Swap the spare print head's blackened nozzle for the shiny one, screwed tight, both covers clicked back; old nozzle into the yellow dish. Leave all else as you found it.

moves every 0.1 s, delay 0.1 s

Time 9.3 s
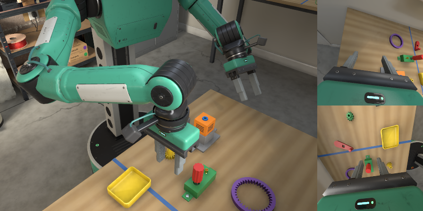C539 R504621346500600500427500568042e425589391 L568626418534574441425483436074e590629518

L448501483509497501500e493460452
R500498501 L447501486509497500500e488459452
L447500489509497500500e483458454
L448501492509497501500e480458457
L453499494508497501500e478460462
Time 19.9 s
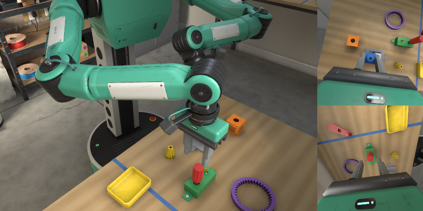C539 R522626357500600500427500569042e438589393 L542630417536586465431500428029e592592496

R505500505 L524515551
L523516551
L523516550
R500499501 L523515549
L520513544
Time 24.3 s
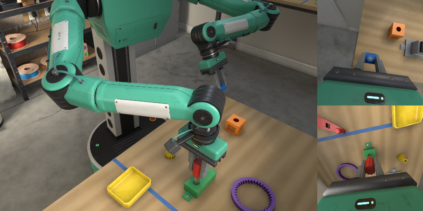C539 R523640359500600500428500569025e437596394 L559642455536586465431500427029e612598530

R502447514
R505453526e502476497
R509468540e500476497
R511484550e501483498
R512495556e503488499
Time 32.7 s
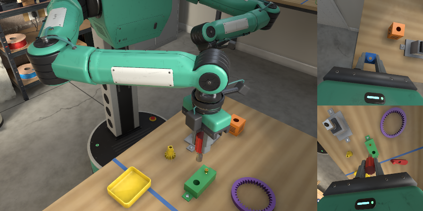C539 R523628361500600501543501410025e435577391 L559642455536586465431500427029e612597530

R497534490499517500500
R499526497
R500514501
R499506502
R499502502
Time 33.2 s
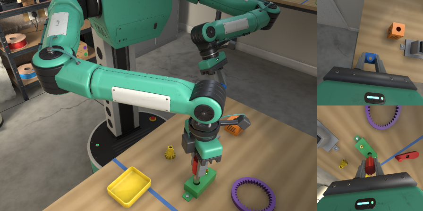C539 R523640358500600500529500404025e435582392 L559642455536586465431500427029e612597530

hold
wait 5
R500499501
R501501502
R501503502
R500505502
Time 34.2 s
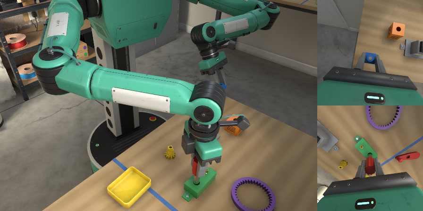C539 R523641358500600500529500404025e435583392 L559642455536586465431500427029e612597530

R500505501
R500505501
R500504501
R499504501
R499504501
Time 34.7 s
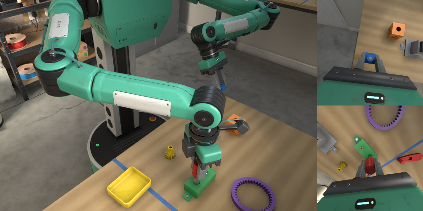C539 R523644358500600500529500404025e436584392 L559642455536586465431500427029e612597530

R500505501
R500505501
R500505501
R499504501
R499502501
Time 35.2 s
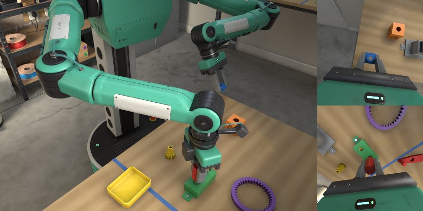C539 R523647358500600500529500404025e436586392 L559642455536586465431500427029e612597530

hold
hold
R500499501500500500517
hold
hold
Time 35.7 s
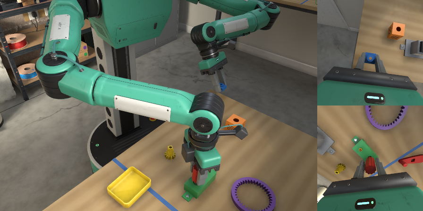C539 R523648358500600500529500404042e436586392 L559642455536586465431500427029e612597530

R499499501
R499498501
R499487501
R499473502500501500500
R500459506500506499500
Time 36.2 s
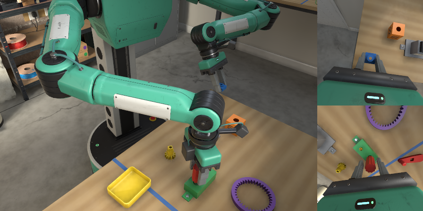C539 R523643358500600500528500404042e436584392 L559642455536586465431500427029e612597530

R502453512500514499500
R505465525501530500500
R509483537501545500500
R511497544501554500500
R511500545500556500475
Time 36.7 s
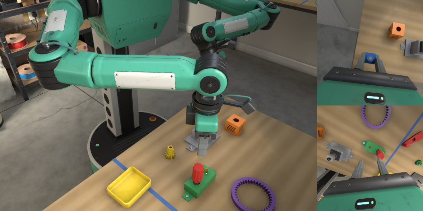C539 R526629372500600500470500405042e435579391 L559642455536586465431500427029e612597530

R510500545501557500500
R510500545501557500500
R510500545501557500500
R511500544501555500500e514505503
R510505542501553500500e513505503
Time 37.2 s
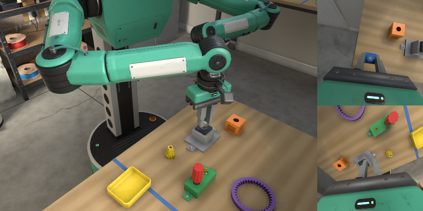C539 R532629395500600500403500475017e439582392 L559642455536586465431500427029e612597530

R508512538500548500500e514511504
R505518525500531500500e510515504
R502520511501514500500e505514503
R500516502e500507501
R499509501500501500500e501505501
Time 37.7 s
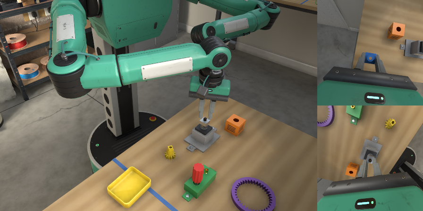C539 R534637406500600500403500523017e442587394 L559642455536586465431500427029e612597530

R499502500e502503501
Re500501500
hold
hold
hold
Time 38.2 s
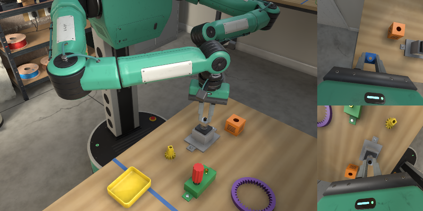C539 R534639406500600500403500523017e442588394 L559642455536586465431500427029e612597530

hold
R499499501500500500491
hold
hold
R499500501
R499500501500493500500
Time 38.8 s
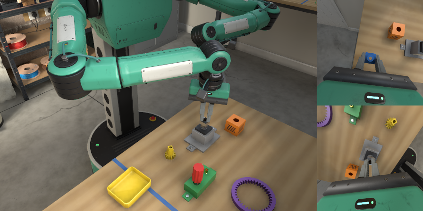C539 R534638406500600500403500523009e442588394 L559642455536586465431500427029e612597530

R499500501500478500497
R499500501500463500500
R499500501500453500500
R498500501500447500500
R498499501499445500500
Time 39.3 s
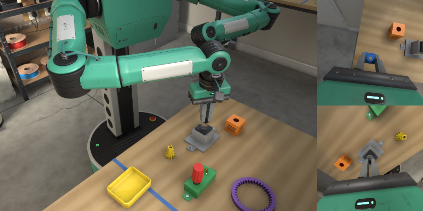C539 R535638406500600500409500458009e442586393 L559642455536586465431500427029e612597530

R498499501499445500500
R498499501500445501500
R498499501500445501500
R498499501499445500500
R497499500499445500500
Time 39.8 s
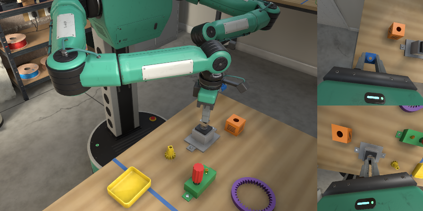C539 R535638406501600500485500401009e442584393 L559642455536586465431500427029e612597530

R497499500500445501500
R497499500500445501500
R497499500499445501500
R497499499499445500500
R498499499499445501500
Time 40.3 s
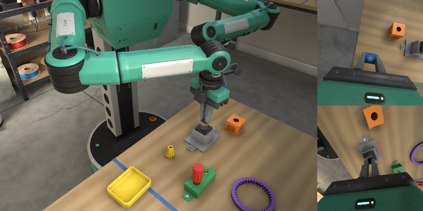C539 R535638406501600500575500434009e442583393 L559642455536586465431500427029e612597530

R498499499499445501500e502493500
R498499499499445500500
R498499499499445500500
R498499498499445501500
R498499498499445501500
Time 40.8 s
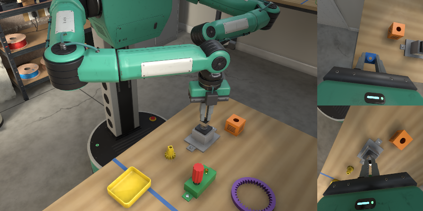C539 R534638407500600501596500526009e442580393 L559642455536586465431500427029e612597530

R499499499499445500500
R499499499499445500500
R499499499499445500500
R499499499499452500500
R500499499499464500500
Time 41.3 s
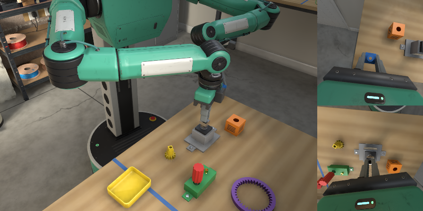C539 R534638406500600501534499594009e442579393 L559642455536586465431500427029e612597530

R500499499499477500500
hold
R500499500499498500508
hold
hold
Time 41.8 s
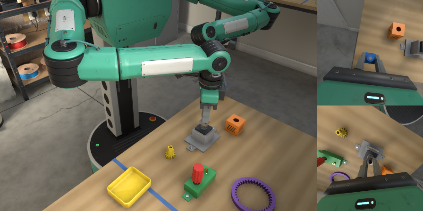C539 R534638406499600500514500599017e442579393 L559642455536586465431500427029e612597530

hold
R499499501500507499500
R499499500500521499500
R499499500500536500500
R499499500500548500500
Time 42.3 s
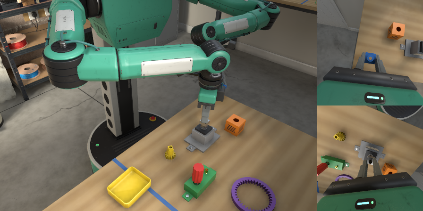C539 R534638406500600500541500591017e442579393 L559642455536586465431500427029e612597530

R499499501500553500500
R499499501500555499500
R499499501500555499500e500500500
R499500501501556500500
R499499501501556500500
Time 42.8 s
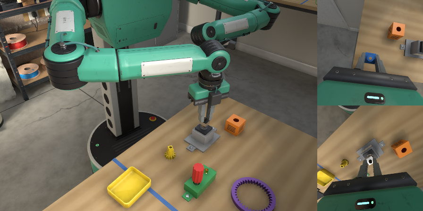C539 R534638406500600500599500517017e442580393 L559642455536586465431500427029e612597530

R500499501500555500500
R499499500500555499500
R499500501500555499500
R499500501500555500500
R500499501500555500500
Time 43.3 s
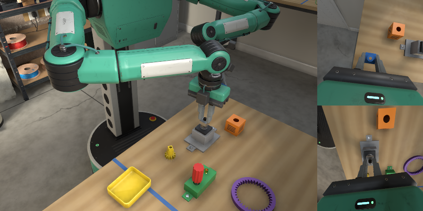C539 R534639406500600500568500427017e442582393 L559642455536586465431500427029e612597530

R500499501500556499500
R499499501500555499500
R499499500500556500500
R499499500501556500500
R499500501500555500500
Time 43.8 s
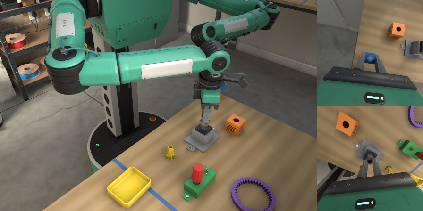C539 R534638406500600500475500403017e442584393 L559642455536586465431500427029e612597530

R499500501500555500500
R500499501500555499500
R499499501500555499500
R499499501500556500500
R499499501500556500500
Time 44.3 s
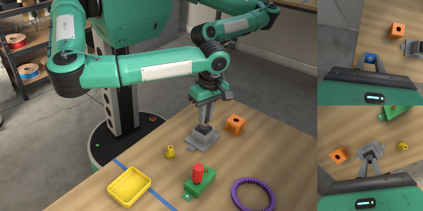C539 R534639406500600500409500460017e442586393 L559642455536586465431500427029e612597530

R499499501500555500500
R499499501500555500500
R500500500500549500500
R500500500500537499500
R499499501500523499500
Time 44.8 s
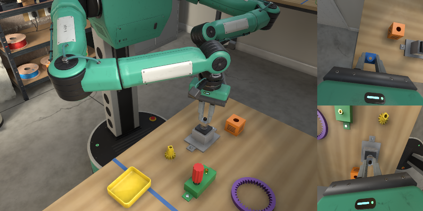C539 R534639406500600500416500554017e442590394 L559642455536586465431500427029e612597530

R499499501500510500500
R499499501
hold
hold
R499499501500500500491
hold
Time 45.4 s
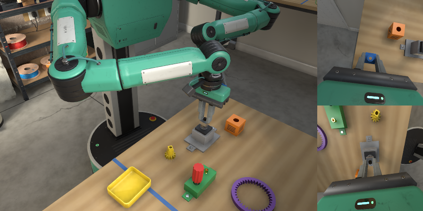C539 R534639406500600500421500561017e442590394 L559642455536586465431500427029e612597530

hold
hold
R499499501500493500500
R499499501500478500497
R499499501500463500500
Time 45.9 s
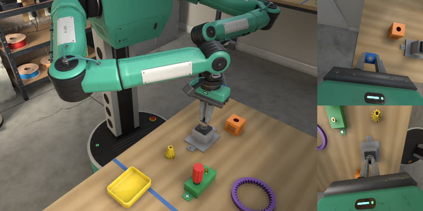C539 R534639406500600500417500555009e442590394 L559642455536586465431500427029e612597530

R499499501500453500500
R499499501500447500500e501492499
R499499501500445500500
R499499501499445500500
R498499501499445500500
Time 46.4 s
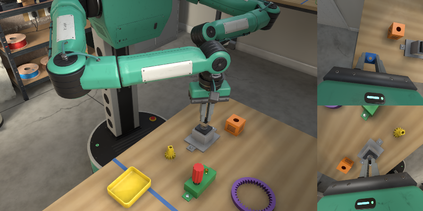C539 R534639406500600500405500470009e442586393 L559642455536586465431500427029e612597530

R498499501500445500500
R498499501500445501500
R498499501499445501500
R498499500499444500500
R498499500500445500500
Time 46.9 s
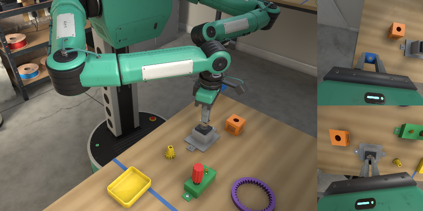C539 R535639406500600500473500404009e442584393 L559642455536586465431500427029e612597530

R498499500500445501500
R498499500499445501500
R498499500499445500500
R498499500499445500500
R498499499499445501500
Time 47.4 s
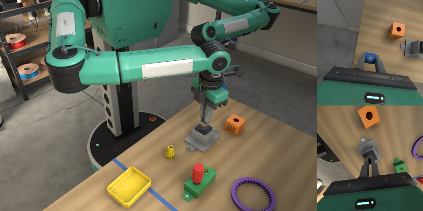C539 R535639406500600500566500425009e442582393 L559642455536586465431500427029e612597530

R498498499499444501500
R498498499500444500500
R498498499500445500500
R498498499499445500500
R499498499499445500500
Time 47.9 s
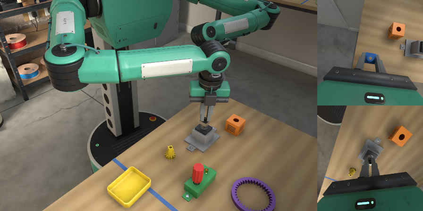C539 R534639406500600501599500516009e442581393 L559642455536586465431500427029e612597530

R499498499499445500500e502494500
R499498499499445500500
R499498499499444500500
R499498499499450500500
R499498499499464500500
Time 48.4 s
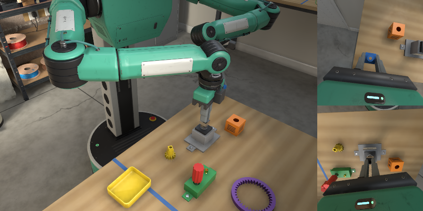C539 R534638406500600501541499591009e442579393 L559642455536586465431500427029e612597530

R499498499499478500500
R499498500499490500500
R499498500499497499508
hold
R499499500
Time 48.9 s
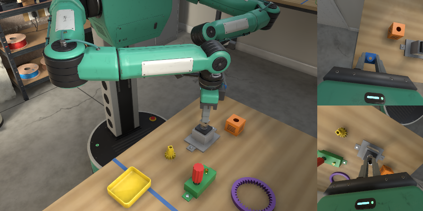C539 R534638406500600500513500599017e441579393 L559642455536586465431500427029e612597530

hold
R500500501500508500500
R500499501500522500500
R499499501500536500500
R499499501500547500500
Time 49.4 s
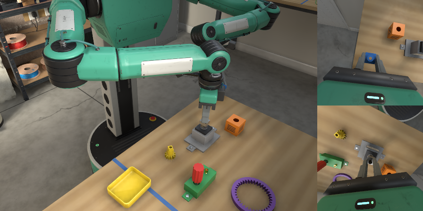C539 R534638406500600500527500596017e442579393 L559642455536586465431500427029e612597530

R499499501500553500500
R500499500500556500500
R499499500501556499500
R499499501501555499500
R499499501500555500500
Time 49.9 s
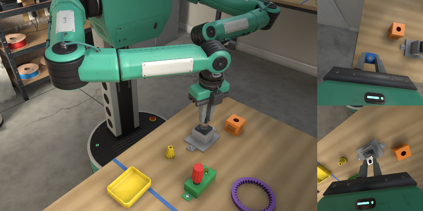C539 R534638406500600500596500527017e441581393 L559642455536586465431500427029e612597530

R499499501500555500500e501500500
R499499501500555499500
R499499501500555499500
R499499500500556500500
R499499501501556500500
